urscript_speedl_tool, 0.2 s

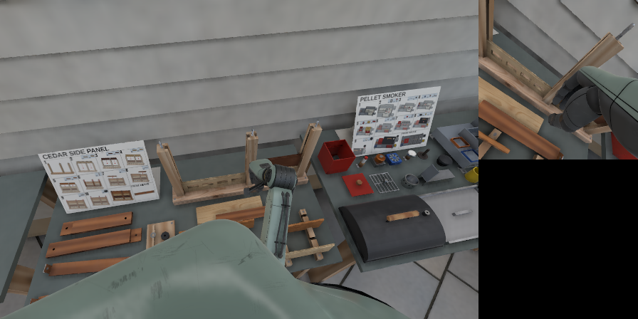R 68 792 459, -2 100 -1, -24 0 97, 22, tips 20 36 149, 27 77 150, 5 76 150, -16 77 145. Base. Head 63 54. Camera 1696, 0 81 59, 100 0 0

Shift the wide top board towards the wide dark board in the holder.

speedl(in_tool([0.205, -0.093, 0.064, -0.02, -0.02, 0.01]), a=5)
rq_move(206)
set_thumb([0.000, 0.000, 0.000])
set_index([0.000, 0.000, 0.000])
set_middle([0.000, 0.000, 0.000])
set_ring([0.000, 0.000, 0.000])
set_base([0.000, 0.000, 0.00])
set_head([0.00, 0.00])
